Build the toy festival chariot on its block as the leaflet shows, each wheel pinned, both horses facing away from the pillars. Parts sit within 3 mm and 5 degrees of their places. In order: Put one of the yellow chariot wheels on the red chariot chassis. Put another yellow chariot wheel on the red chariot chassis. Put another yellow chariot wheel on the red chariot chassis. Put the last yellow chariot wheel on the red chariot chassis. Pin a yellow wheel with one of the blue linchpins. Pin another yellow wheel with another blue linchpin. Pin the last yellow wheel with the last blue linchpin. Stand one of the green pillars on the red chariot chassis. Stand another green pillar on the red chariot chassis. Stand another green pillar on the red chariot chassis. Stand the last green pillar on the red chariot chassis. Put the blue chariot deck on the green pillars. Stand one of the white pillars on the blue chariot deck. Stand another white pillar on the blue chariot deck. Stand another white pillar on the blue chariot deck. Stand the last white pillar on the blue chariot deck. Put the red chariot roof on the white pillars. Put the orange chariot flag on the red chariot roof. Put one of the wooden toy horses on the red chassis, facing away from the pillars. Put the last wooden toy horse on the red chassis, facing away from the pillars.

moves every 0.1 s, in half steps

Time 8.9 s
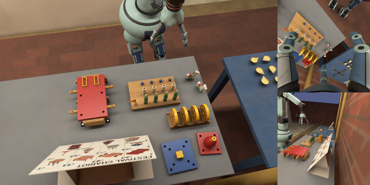C563 R531669404500600500592500540142t500418647i571541647m429541647e522573485

Rt500501500i499500500m501500500
Rt500512500i490494500m510494500
hold
Rt500511499i491495499m509495499
Rt500507499i491495499m509495499
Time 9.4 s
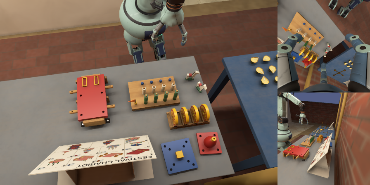C563 R531669404500600500592500540123t500430647i560535647m440535647e522573485

Rt500506500i490495500m510495500
Rt500505500i490494500m510494500
Rt500505500i489494500m511494500
Rt500507500i490494500m510494500
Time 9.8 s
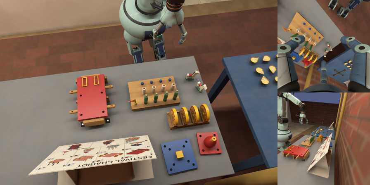C563 R531669404500600500592500540104t500437647i550529647m450529647e522573485

Rt500508500i490494500m510494500
Rt500509500i490494500m510494500
Rt500509500i490494500m510494500
Rt500509500i490494500m510494500
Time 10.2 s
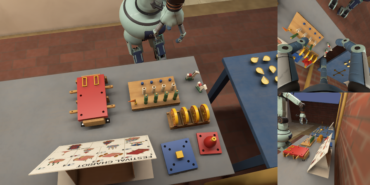C563 R531669404500600500592500540079t500446647i539522647m461522647e522573485

Rt500510500i490494500m510494500
Rt500512500i490494500m510494500
Rt500512500i490494500m510494500
Rt500512500i496497500m504497500
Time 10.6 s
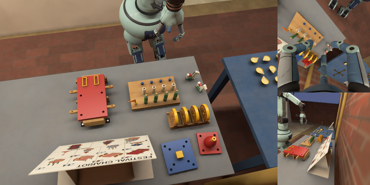C563 R531669404500600500592500540049t500461647i526515647m474515647e522573485

Rt500512500i496497500m504498500
Rt500503500
Rt500508497i485492494m515492494
Rt500505500i499500500m501499500
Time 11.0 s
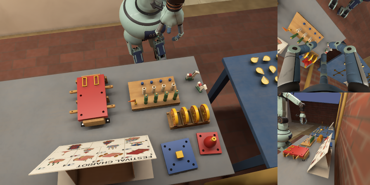C563 R531669404500600500592500540037t500470647i522512647m478513647e522573485

Rt500512496i488494494m512493494
Rt500501502i506504503m494503503
Ri505503502m495503502
Rt500496502
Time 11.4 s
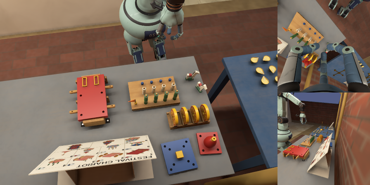C563 R531669404500600500592500540026t500477646i518510646m482510646e522573485

hold
hold
hold
B500499500
B501496498
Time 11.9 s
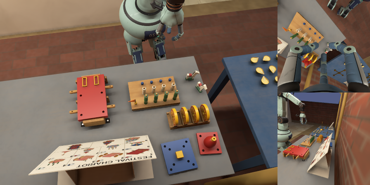C563 R531669404500600500592500540032t500476646i521512646m479512646e522573485

B501492496
B502488495
B502485494
B503481492
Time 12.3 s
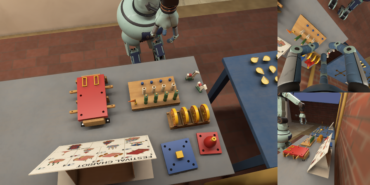C563 R525669401500600500592500539032t500476646i521512646m479512646e517573482

B503478490
B504475488
B504472487
B504469486
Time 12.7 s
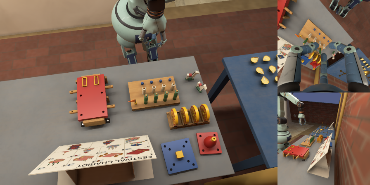C563 R512669394500600500594500535032t500476646i521512646m479512646e508573477

B505467486
B505465485
B505463484
B505463483
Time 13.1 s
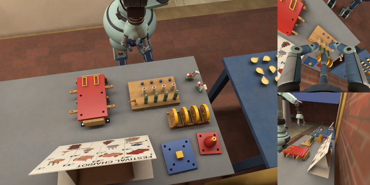C563 R493669387500600500595500531032t500476646i521512646m479512646e494573469

B505462483
B505462483
B506462483
B506462483
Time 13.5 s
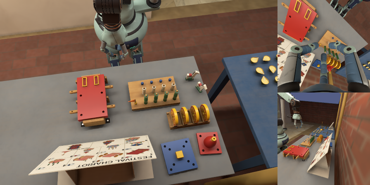C563 R473669380500600500597500526032t500476646i521512646m479512646e478573462

B505463484
B505465485
B505467485
B504469486
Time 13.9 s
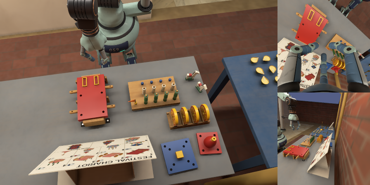C563 R455669374500600500598500521032t500476646i521512646m479512646e463573456

B504470487
B504473488
B503476489
B503480491
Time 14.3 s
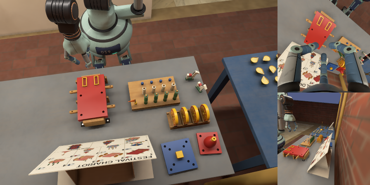C563 R441669370500600500598500518032t500476646i521512646m479512646e452573452

B503483493
B502487494
B501490495
B501494497
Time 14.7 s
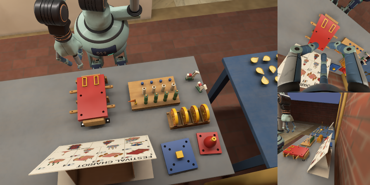C563 R434669369500600500599500516032t500476646i521512646m479512646e446573450

hold
hold
hold
hold
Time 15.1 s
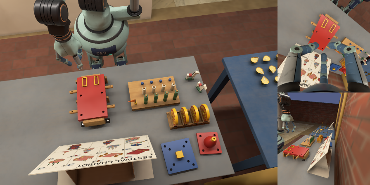C563 R434669369500600500599500516032t500476646i521512646m479512646e445573450

hold
hold
hold
R509490498
R522482493
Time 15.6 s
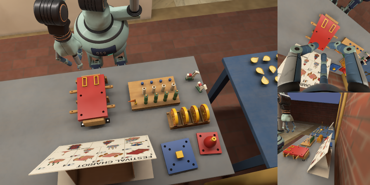C563 R434668369500600500599500516032t500476646i521512646m479512646e445573450

R546498485
R570522476
R591536468
R603542463
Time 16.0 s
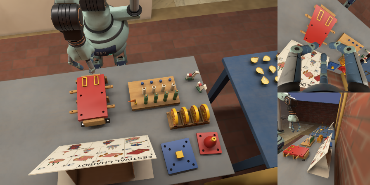C563 R449671364499600500599501516032t500476646i521512646m479512646e445574444

R610546463
R613546460
R612546462
R612546462
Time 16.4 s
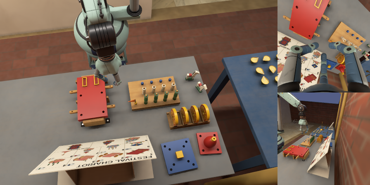C563 R473681355499600500599501516032t500476646i521512646m479512646e451579430

R612546462
R612544462
R613546460
R612546462
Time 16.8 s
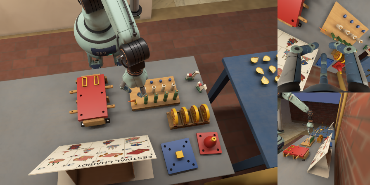C563 R498691347499600500599501516032t500476646i521512646m479512646e462587416

R613546460
R613546460
R612546462
R609544461
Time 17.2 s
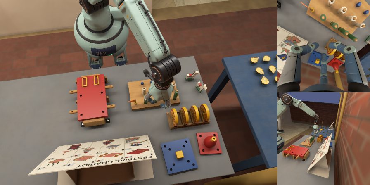C563 R520700340499600500599501516032t500476646i521512646m479512646e477602404

R603544463499502498500
R590542469
R555538480
R525534490
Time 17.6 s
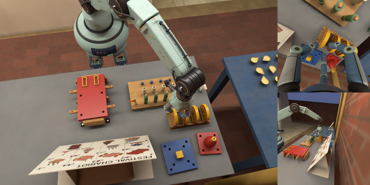C563 R541710333499600500599501515032t500476646i521512646m479512646e489618397

R508520494
hold
hold
hold
